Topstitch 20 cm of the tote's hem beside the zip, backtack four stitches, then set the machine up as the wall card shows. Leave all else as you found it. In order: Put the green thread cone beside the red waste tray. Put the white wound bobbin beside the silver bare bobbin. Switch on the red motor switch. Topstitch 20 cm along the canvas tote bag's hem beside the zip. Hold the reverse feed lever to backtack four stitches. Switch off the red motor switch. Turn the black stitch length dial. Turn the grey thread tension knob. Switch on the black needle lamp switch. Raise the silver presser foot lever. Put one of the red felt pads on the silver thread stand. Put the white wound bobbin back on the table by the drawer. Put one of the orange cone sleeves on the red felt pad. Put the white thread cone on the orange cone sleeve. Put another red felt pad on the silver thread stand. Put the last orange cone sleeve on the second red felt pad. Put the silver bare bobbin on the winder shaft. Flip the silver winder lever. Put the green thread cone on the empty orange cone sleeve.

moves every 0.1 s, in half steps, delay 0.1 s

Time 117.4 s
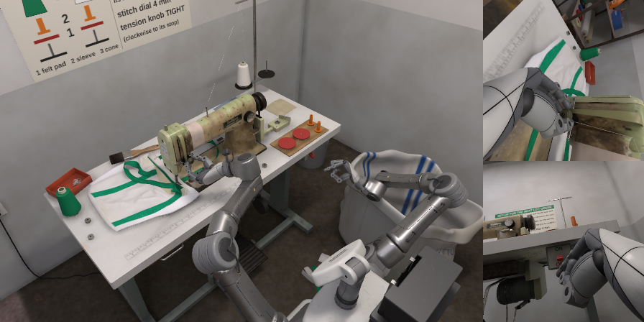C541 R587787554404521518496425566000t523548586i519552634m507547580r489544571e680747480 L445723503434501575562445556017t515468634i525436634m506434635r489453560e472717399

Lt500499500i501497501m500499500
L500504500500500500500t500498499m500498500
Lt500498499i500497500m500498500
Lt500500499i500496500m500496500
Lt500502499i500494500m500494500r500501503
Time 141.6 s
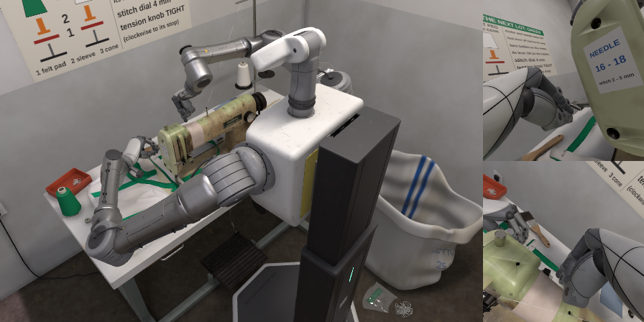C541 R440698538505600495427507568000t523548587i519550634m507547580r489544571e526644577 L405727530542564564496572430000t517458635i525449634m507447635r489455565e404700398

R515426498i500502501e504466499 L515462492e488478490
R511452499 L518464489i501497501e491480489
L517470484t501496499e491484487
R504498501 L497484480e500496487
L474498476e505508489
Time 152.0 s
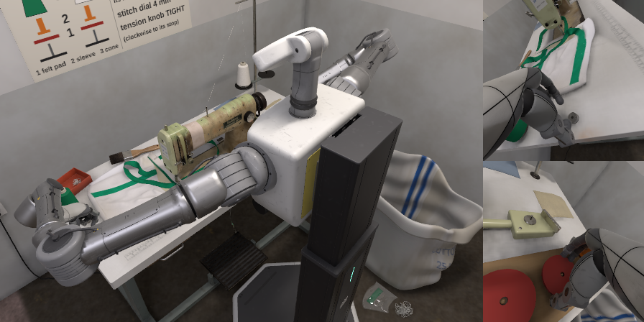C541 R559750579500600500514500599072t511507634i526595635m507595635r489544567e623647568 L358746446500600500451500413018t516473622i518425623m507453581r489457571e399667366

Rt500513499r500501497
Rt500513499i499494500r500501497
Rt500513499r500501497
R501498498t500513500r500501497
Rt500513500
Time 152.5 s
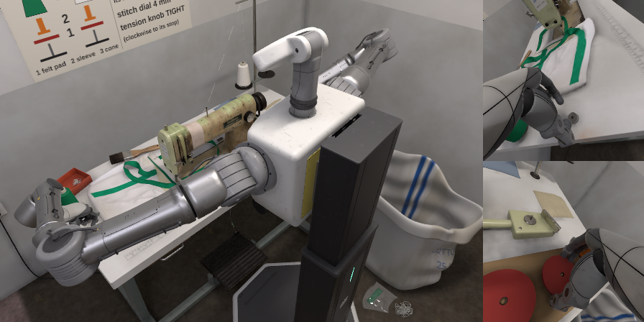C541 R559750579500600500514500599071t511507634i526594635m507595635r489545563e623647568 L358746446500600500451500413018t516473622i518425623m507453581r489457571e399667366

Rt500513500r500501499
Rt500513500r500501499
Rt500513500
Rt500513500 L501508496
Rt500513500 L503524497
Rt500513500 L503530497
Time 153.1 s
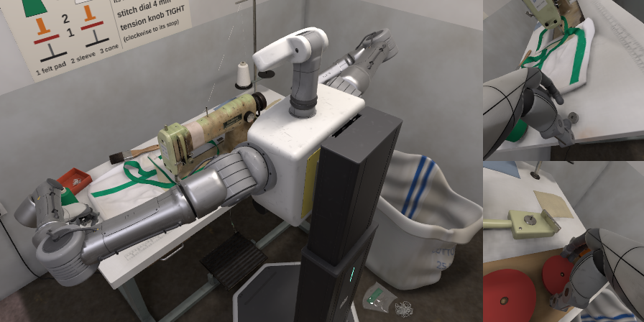C541 R558750579500600500514500599071t511507634i526594635m507595635r489546560e623647568 L358747445500600500451500413018t516473622i518425623m507453581r489457571e399667366

Rt500513499 L501524496
Rt500513499m501494499 L502520499
Rt500513499 L502518499
Rt500513500 L501512498
Rt500513500
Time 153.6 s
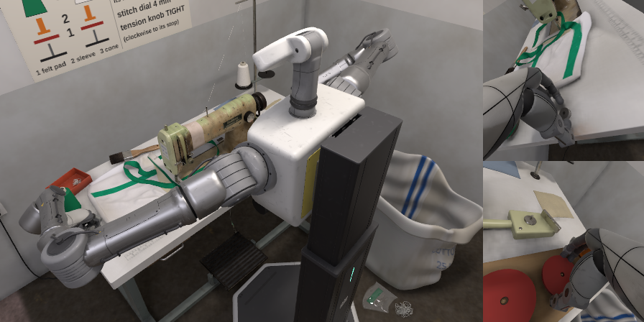C541 R558750579500600500514500599071t511507633i526594635m507595635r489546560e623647568 L359754445500600500451500413018t516473622i518425623m507453581r489457571e399671367

Rt500513500
Rt500513500 L502498499
Rt500513500
Rt500513500
Rt500513500
Rt500513500 L502500499
Rt500513500 L502502499t500499500i500501500
Rt500513500 Lt501495500i501505500
Rt500513500 Lt501492500i501508500
Rt500513500 Lt502489500i501511500
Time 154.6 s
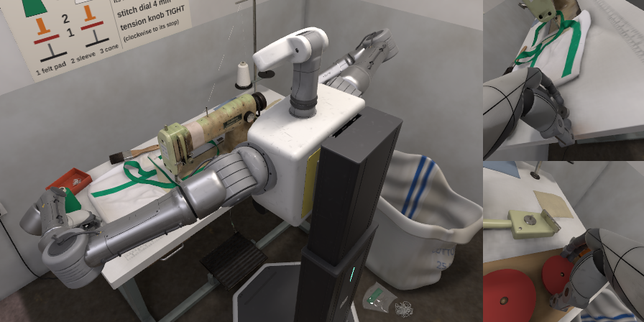C541 R559750579500600500514500599072t511507634i526594635m507595635r489546560e623647568 L359755445500600500451500413016t516472622i518427623m507453581r489457571e399672367

Rt500513500 Lt500498500i500502500m500500499
Rt500513500 Lt500496499i500503499m500500496r500500497
Rt500513500
Rt500513500 Lt501494499i501505499m500500496r500500497
Rt500513500 Lt500495499m500500497r500500497
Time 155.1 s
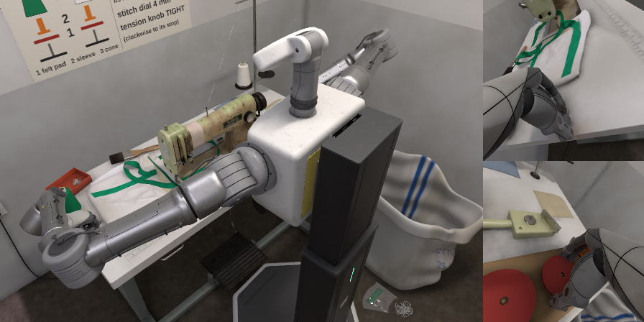C541 R559750579500600500514500599072t511507634i526594635m507595635r489546560e623647568 L359755445500600500451500413007t517466622i518433623m507453578r489457569e399672367

Rt500513500 Lt500496499m500500497r500500497
Rt500513500 Lt500496499m500500497r500500497
R502496499t500513500 L500496500t500496499m500500497r500499497
R501480502t500513500 L502476509501500498500
R496460513499500502500t500513500 L506452523503500497500t500496499i500504499m500499497
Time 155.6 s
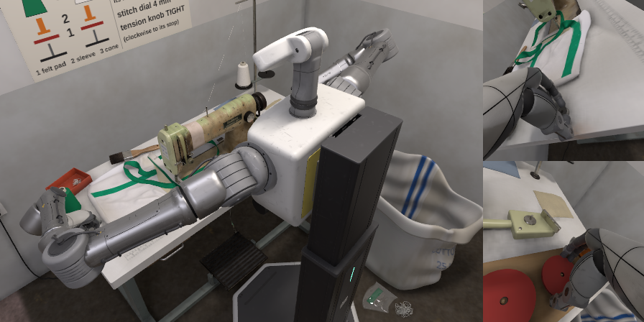C541 R559750579500600500514500599072t511507634i526594635m507595635r489546560e623646568 L359755445500600500451500413006t517465622i519433623m507453573r489457565e399672367

R488438547500496508500t500513500 L514434552504500495500t500498499i500502499m500499499r500499500
R481426578499492512500t500513499 L521430583506500493500m500500501r500499501
R477424600497490512500t500513499 L528436604506502493500
R475428607497490512500t500513500 L531448609m500500502r500500501e480500561
R472430609499490512500t500513500 L531458613500502500500e479498571
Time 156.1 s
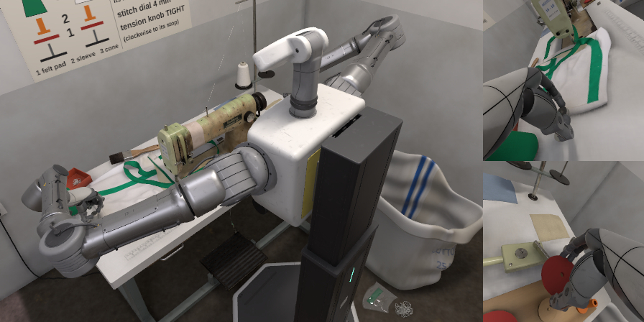C541 R554734594494600498509502600072t511507634i526594635m507595635r489546560e626632564 L363740462505600504451506413007t517466622i518433623m507453572r489455564e396669374

R474432609501490511500t500513500 L533466614e481502580
R476434612502490509500t500513500 L537484615499504504500
R476436612502490509500t500513500 L539508609498504506500
R476438612503490505500t500513500 L530546588496504507500
R474438611503490503500t500513500 L518576559496502507500t500497499i501504498
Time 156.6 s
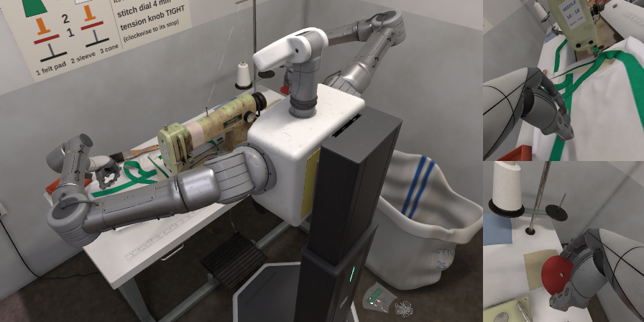C541 R547716624486599496499504600072t511507634i526594635m507595635r489546560e625629564 L372734493504600502448503414007t517466622i518433623m507452573r489455564e392671395

R466438609504490499500t500513500 L509582528t500496499
R456440606505490497500t500513500 L503570505501500502500t500496499i501505498m500500499r500500499e510532524
R449446604504490495500t500513500 L500546494t500495499m500500498
R446456605505490491500t500513500e401542554 L499522496t500496499i500503499
R446472607508490488500t500513499e382542555 L501510496t500499500i500501500m500500501
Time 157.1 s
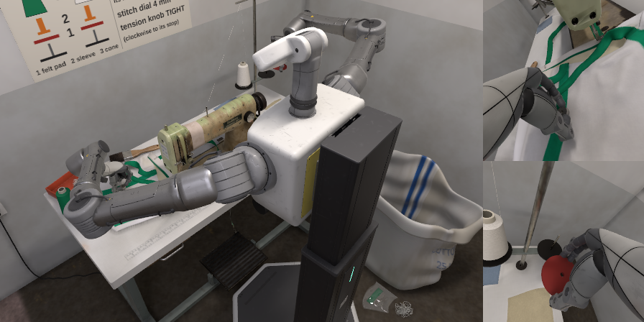C541 R537701654488599496489503599072t511507634i526594635m507595635r489546560e612640574 L374752502501600500447500415006t517465622i519434623m507452572r489455564e394680406

R447490603508492486500t500513499e369542549 Lt500501500i500499500r500500501
R459526576506494487500t500513499e386538533
R472546546505496489500t500513500 Lt500501500i500499500
R488534519506498493500t500513500 Lt500501500i500499500
R497510503t500513500 Lt500503500i500497500
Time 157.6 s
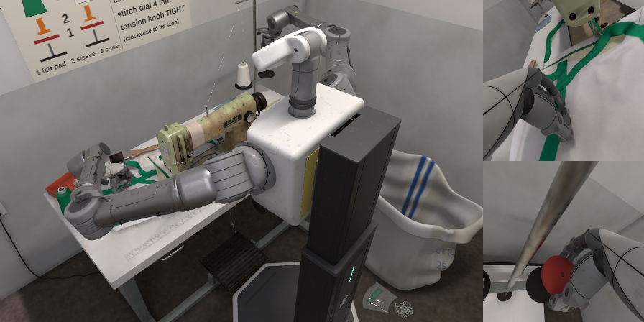C541 R525703677499600497482502598071t511507634i526594635m507595635r489546560e584649584 L374753502500600500447500415009t517467622i519432623m507452573r489455564e395681406

R503500497t500513500
Rt500513500 L501498498t500503500m500500503r500501503
Rt500513500 Li499499500m500501505r500501505
Rt500513500 Li499499500m500501505r500501505
Rt500513500 Lm500500504r500501504
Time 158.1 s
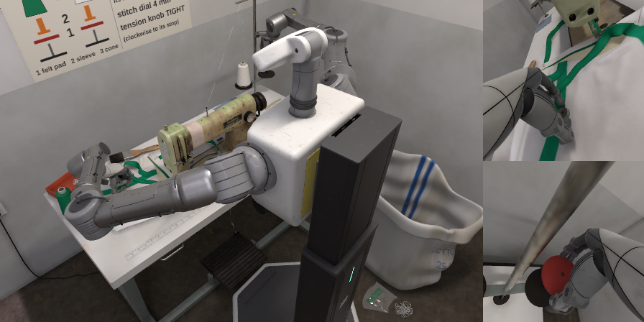C541 R525704678500600499482500598072t511507634i526594635m507595635r489546560e583650584 L374753502500600500447500415013t516470622i518429623m507453575r489456567e395681406

R497496495t501513500 L499500496
Rt501513500 Lm500500502
Rt501513500
Rt501513500 L501498498m500500501
Rt501513500
Rt501513500
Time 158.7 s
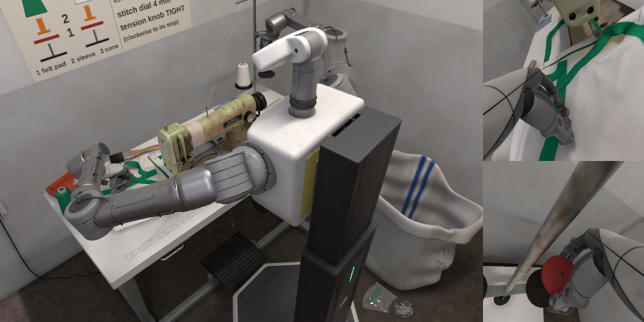C541 R524704678500600500482500598071t511507634i526594635m507595635r489546560e583650584 L374754501500600500447500415014t516470622i518428623m507453580r489457571e395681406

R504498495t501513500
R506500495t501513500
R504502495t501513500
R501502496t501513500
R499504496t501513500
R499504496t501513500
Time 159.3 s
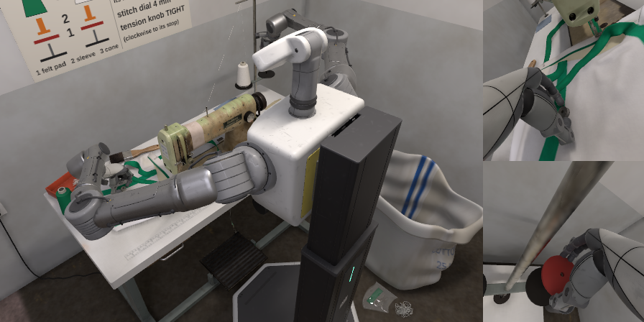C541 R525705678500600500482500598071t511507634i526594635m507595635r489546560e584650584 L374753502500600500447500415014t516471622i518428623m507453580r489457571e395681406

R501504496t501513500
Rt501513500
Rt501513500
Rt501513500
Rt501513500
Rt501513500
Rt501513500
Rt501513500
R501496496t501513500m500495500
Rt501513500
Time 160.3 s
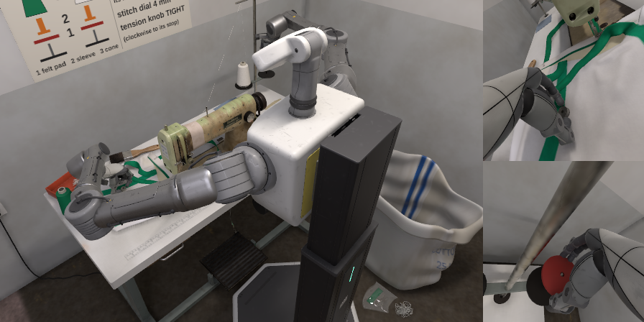C541 R525707678500600500482500598071t511507634i526594635m507595635r489546560e584651584 L374753502500600500447500415014t516471622i518428623m507453580r489457571e395681406

Rt501513500
Rt501513500m500494500
Rt501513500
R501500496t501513500
R501516496t501513499
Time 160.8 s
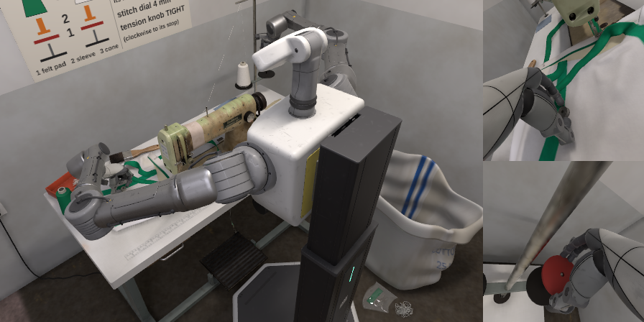C541 R525707678500600500482500598071t511507634i526594635m507595636r489546560e584651584 L374753502500600500447500415014t516471622i518428623m507453580r489457571e395681406

R499532496t501513499
R499542496t501513499i498493500
R501542498t501512500
R501542496t501512500
R501540496t501513500i499493500
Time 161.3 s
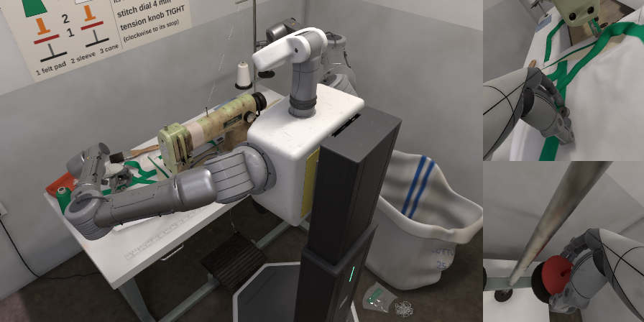C541 R525717678500600499482501598072t511507634i525594635m507595636r489546560e583655584 L374753502500600500447500415014t516471622i518428623m507453580r489457571e395681406

R501530496t501513500
R501520496t501510500i499495500m500496499
R499508496t500503500i500498500m500498500
Rt500499500i500501500m500501500
hold
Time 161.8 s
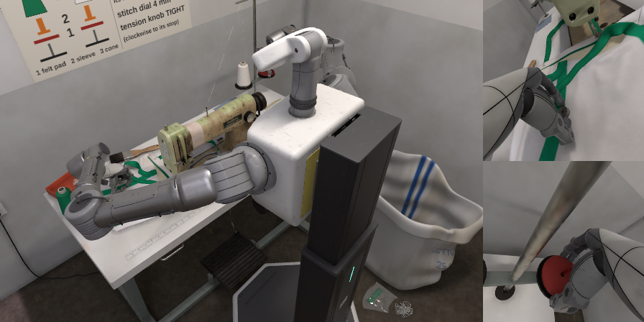C541 R525723678500600500482500598073t511506634i525595635m507595635r489546560e582659584 L374753502500600500447500415014t516471622i518428623m507453580r489457571e395681406

Rt500499500i500501500m500501500
Ri500501500m500501500
Rt500497500i499503500m500503500
Rt499495500i500505500m500507500r500499503
Rt499496500m500506500r500497506
Rm500502500r500498508
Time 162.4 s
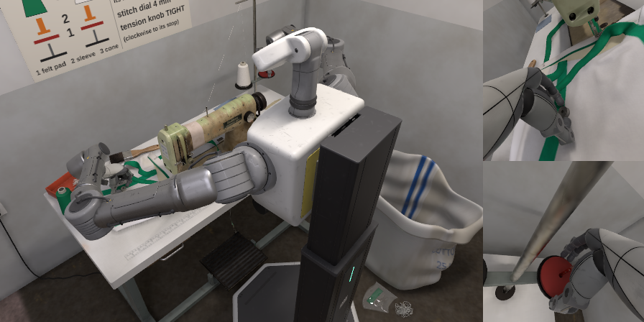C541 R525723678500600500482500598080t511503634i525599635m507599636r489546560e582659584 L374753502500600500447500415014t516471622i518428623m507453580r489457571e395681406

Rr500498507
Rr500500505
Rr500500503
hold
Rr500500501
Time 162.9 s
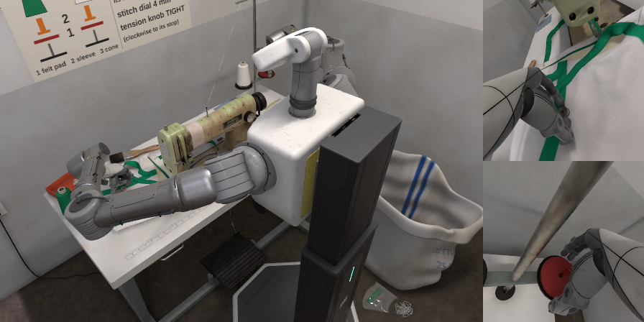C541 R525723678500600500482500598085t510500634i526601635m507602636r489544571e582659584 L374753502500600500447500415014t516471622i518428623m507453580r489457571e395681406

R501488498 L499490496t500502500i500498500
R501444498 L494454486500494500500
R505400491t500502500i500498500m500499500 L482418468501488498500t500502500
R524404461502506501500t501506500i500494500m500495500 L463424433501476498500
R546438428504510501500t501509500i500491500m500492500 L448450408501466498500
R563478406503514503500t502511500i500490500m500490500 L439470395501460498500e505464412
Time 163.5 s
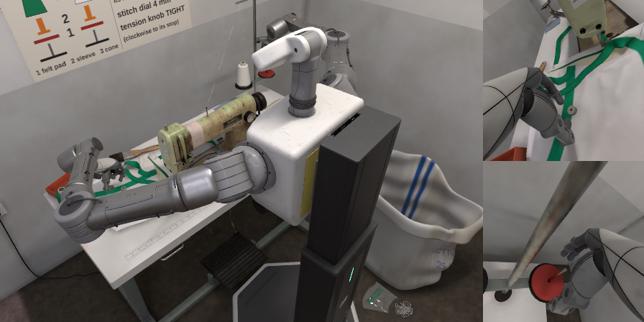C541 R527708675500600500484499599081t511502634i526599635m507600636r489543571e589650583 L370741495501600500456500410017t516472622i518426623m507453580r489457571e393673396

R568506397501516504500t502511500i500490500m500489500 L437478396501460498500e510462417
R571522394499518504500t502511500i500489500m500489499 L434496399500460500500
R569526393499520502500t502511500i500489500m500489499 L437516409499462502500
R567526393498522501500t501509501i500489500m500489500 L458542438499472502500
R567528393498524501500t501508500i500495500m500496500 L482560470499482502500
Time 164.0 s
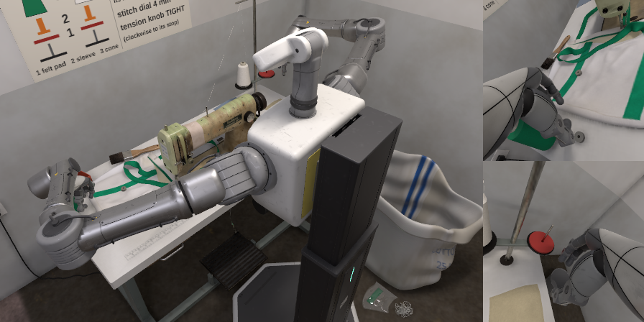C541 R545709648497600505499495600048t513519634i526582635m507584635r489543571e616636571 L353738468501600501492501400017t516473622i518426623m507453580r489457571e396665373

R566530394498526501500t500502500i500496500m500496500 L496544491
R566532394496526501500t500503500m500497500
R565536392494528500500t500502500i500498500m500497500
R561540391494530498500t500499500m500499500
R554548395493534496500t500501500
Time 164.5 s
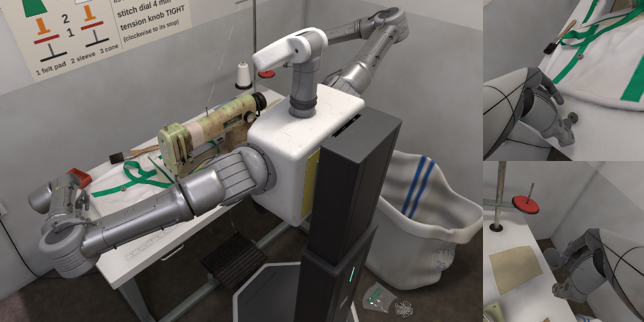C541 R560716623496600505520495598034t514525634i526575635m507576635r489543571e627624560 L350746464500600500500500400017t516473622i518426623m507453580r489457571e397669372

R547560405491534495500m500499500
R533572437493526496500t500501500
R518572468495516496500
R508548488496508499500
hold
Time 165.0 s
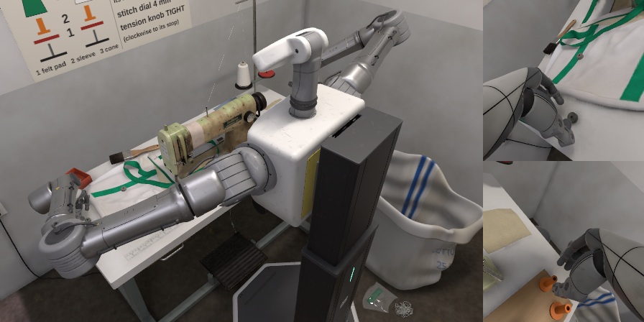C541 R572733600499600501546499589032t515526634i526574635m507575635r489543571e627629562 L350746464500600500499500400017t516473622i518426623m507453580r489457571e397669372

R501500496
hold
hold
hold
R502500501
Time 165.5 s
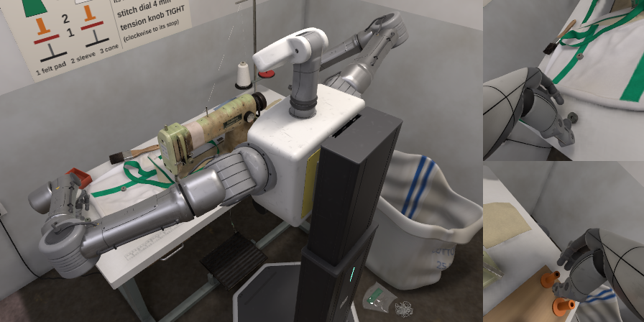C541 R572736599499600500547500588032t515526634i526574635m507575635r489543571e626630563 L350746464500600500499500400017t516473622i518426623m507453580r489457571e397669372

R502500501
R502500501
hold
hold
hold
R502518499
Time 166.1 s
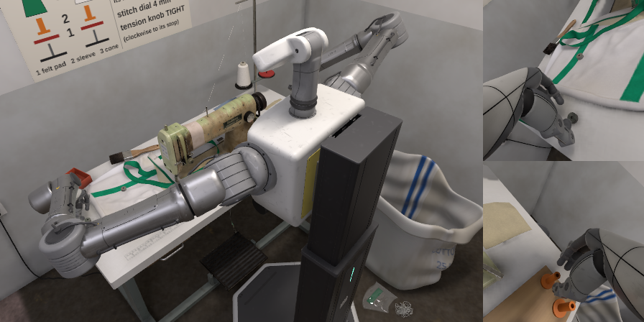C541 R573736600500600500547500588032t515526634i526574635m507575635r489543571e626630563 L350746464500600500499500400017t516473622i518426623m507453580r489457571e397669372

R502538501
R502546501
R502542501
R502530499
R501518498
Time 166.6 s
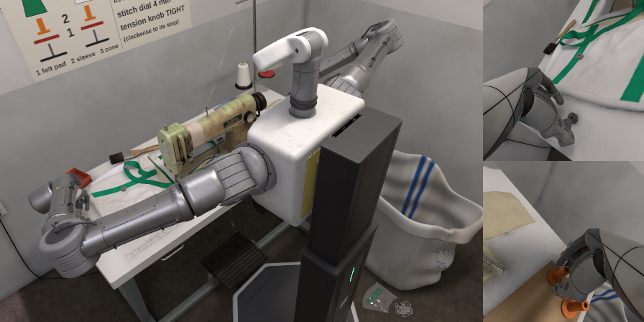C541 R573746600499600500547500588032t515526634i526574635m507574635r489543571e625637565 L350746464500600500499500400017t516473622i518426623m507453580r489457571e397669372

R501508498
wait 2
Rt500502500i500498500m500499500
Rt501505500i500495500m500495500
hold
Rt501504500i500495500m500495500
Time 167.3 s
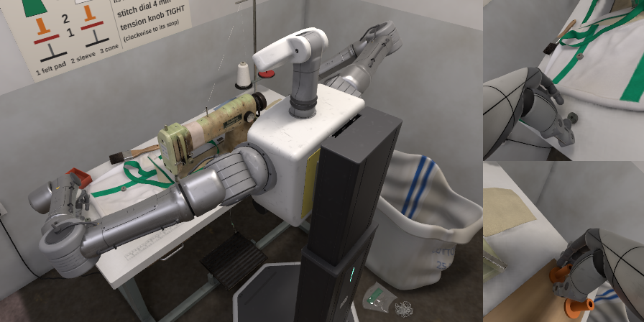C541 R573748600500600500547500588029t515528634i526572635m507573635r489543571e624639566 L350746464500600500499500400017t516473622i518426623m507453580r489457571e397669372

Rt501504500i500495500m500495500
Ri500495500m500495500
Rt501504500i500495500m500495500
Rt501504500i500495500m500495500
Rt501504500i500495500m500495500
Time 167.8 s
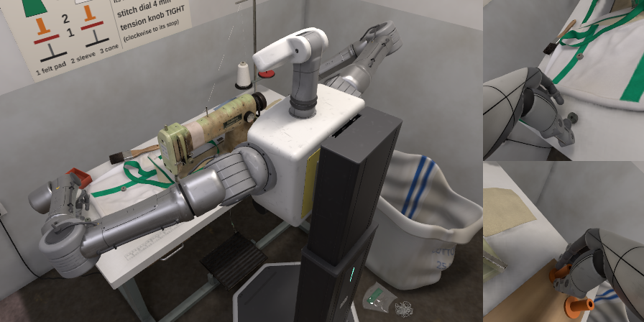C541 R573748600500600500547500588015t516534634i526565636m507565635r489543571e624639566 L350746464500600500499500400017t516473622i518426623m507453580r489457571e397669372

Rt501504500
Rt500502499i500499499m500499499
Rt501507497i499497498m500498498r500500498
Rt501513496i499494498m500495497r500500497
Rt501513496i499494498m499494497r500500497
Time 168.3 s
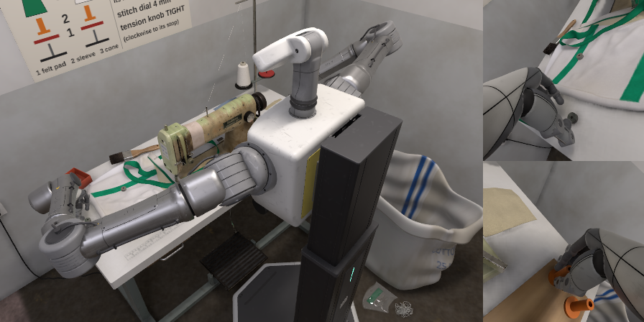C541 R573748600500600500547500588009t516537634i526561635m507562635r489543571e624639566 L350746464500600500499500400017t516473622i518426623m507453580r489457571e397669372

Rt501512497i499493498r500500497
Rt501512496m499493497r500500497
Rt501512497r500500497
Rt500509497m500496499r500500497
Rt500507498i498494498m501497499r500501497
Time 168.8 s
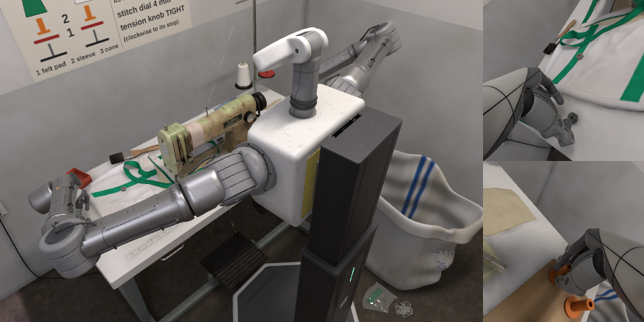C541 R573748600500600500547500588005t517539633i526561635m506560634r489544566e624639566 L350746464500600500499500400017t516473622i518426623m507453580r489457571e397669372

R501494498t500507498r500501497
R500468500t500508498r500501497
R495440509500496500500t500508498r500501498
R477424535505480506500t500509497i499495498
R457420562507464512500t500509497r500502499
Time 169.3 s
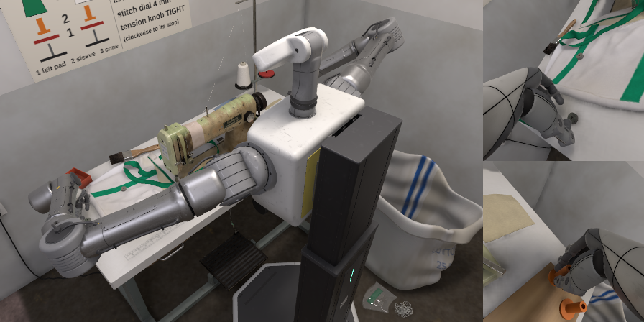C541 R572741601500600500546500589006t516538634i526560635m507561635r489545561e625635565 L350746464500600500499500400017t516473622i518426623m507453580r489457571e397669372

R448420578507462512500t500510497
R444418586508464509500t500511496i498494498m499496498
R446418586507468506500t500513496m499495498
R447418587505470504500t500513496i498493498
R446422591504474501500t500512496
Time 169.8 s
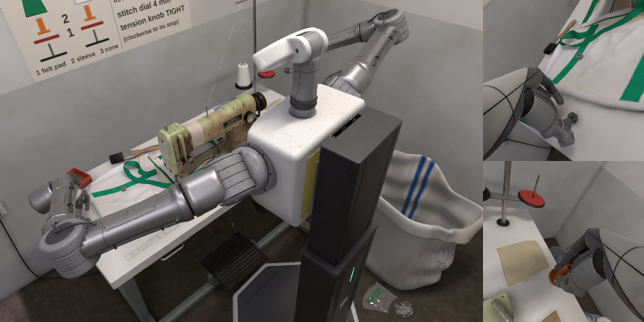C541 R560722619492600504519497598006t517539634i526561635m507561635r489547560e626626561 L350746464500600500499500400017t516473622i518426623m507453580r489457571e397669372

R445430594504476501500t500511496
R444436598502480499500t500511496i498492497e457532540
R444442600501482496500t500511496e442540548
R439446603500484494500t500511496
R436456604500486494500t500512496
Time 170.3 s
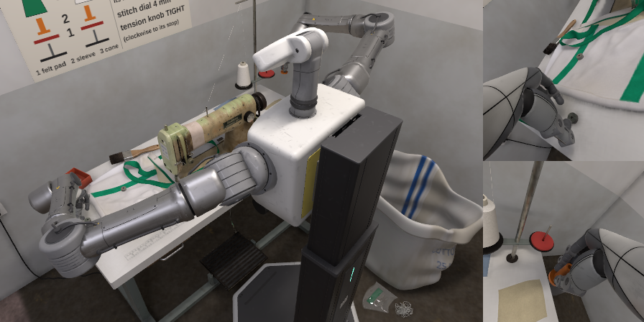C541 R543702648492600503495496600005t517539634i525560636m506560635r489547560e617633570 L350746464500600500499500400017t516473622i518426623m507453580r489457571e397669372

R436466606500488494500t500512496
R437482600500490494500t500512496
R450514577500494494500t500512496
R466538551502496494500t499512496
R485530523t499512496
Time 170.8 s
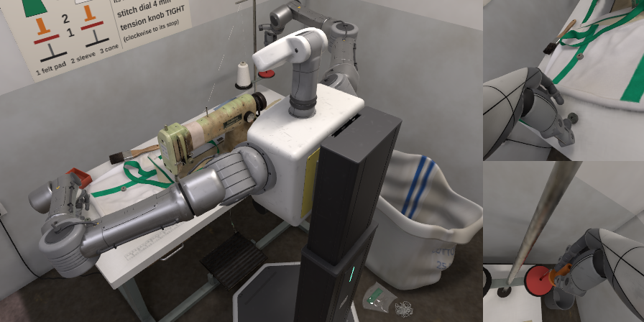C541 R529695673498600499484500599005t517539633i525560635m506560635r489547560e589645583 L350746464500600500499500400017t516473622i518426623m507453580r489457571e397669372

Rt499512496
Rt499510497i499494497m500496498
Rt499507498i499495498m500497499
R498500499t498507498
R498502501t498508497m500498499 L500500500
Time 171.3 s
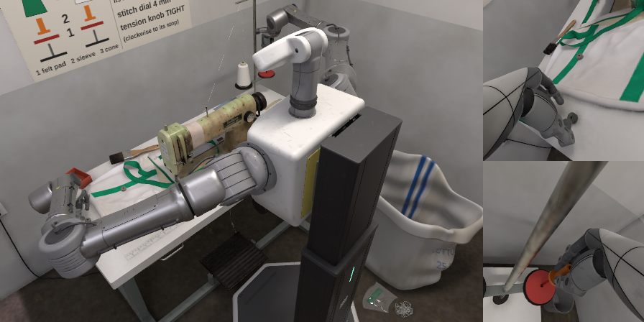C541 R526700677500600500483500599006t517539634i526560635m506560635r489547560e585648584 L350746464500600500499500400017t516473622i518426623m507453580r489457571e397669372

R499502502t498508498
R502502501t498508498
R501504498t498508498m500497499
R501506498t498508497
R501506498t498508497
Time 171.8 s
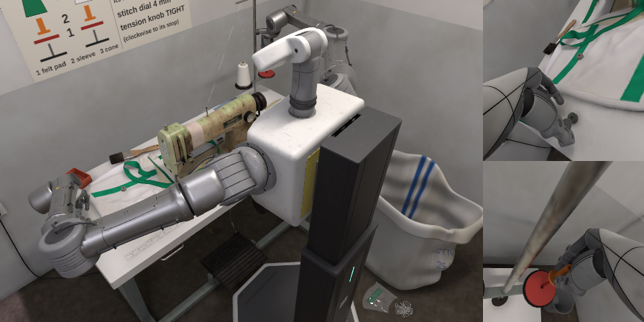C541 R525701678500600500483500599006t517538634i526561635m506561635r489547560e584648584 L350746464500600500499500400017t516473622i518426623m507453580r489457571e397669372

R501506496t498508497
R501506496t498508498
Rt498508498
Rt498508498
Rt498508498
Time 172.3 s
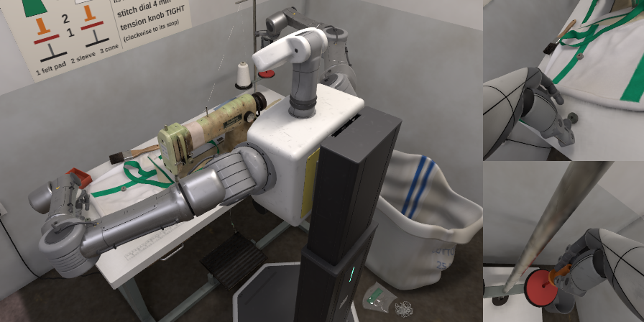C541 R525703678500600500483500599006t517538634i526561635m506561635r489547560e583649584 L350746464500600500499500400017t516473622i518426623m507453580r489457571e397669372

Rt498508497
Rt498508497
Rt498508497
R501496496t497508498
Rt497508498
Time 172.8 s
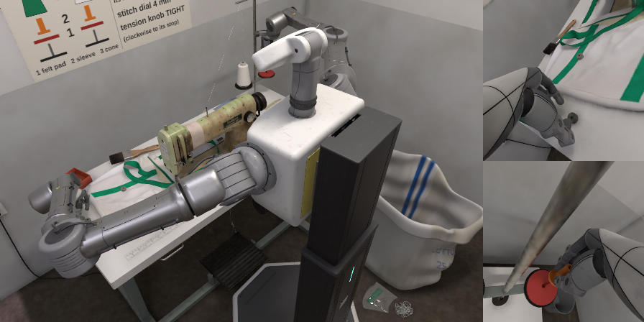C541 R525703678500600500483500599006t517538634i526561635m506561635r489547560e583649584 L350746464500600500499500400017t516473622i518426623m507453580r489457571e397669372

R501496496t497508498
Rt497508497
Rt497508497
Rt497508497
R501508496t497508498
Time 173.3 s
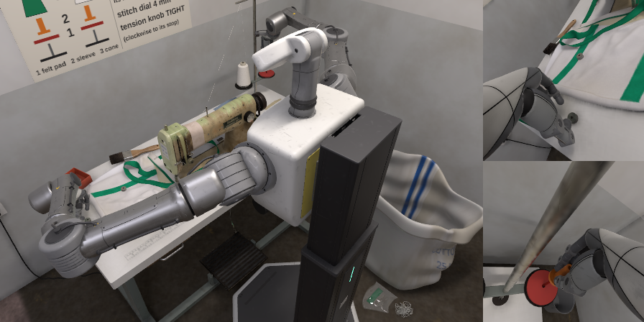C541 R525703678500600500483500599006t517538634i526561635m506561635r489547560e584649584 L350746464500600500499500400017t516473622i518426623m507453580r489457571e397669372

R501526496t497508498
R501538498t497508498
R501542498t497508497
R501542496t497508497
R501542496t497509497
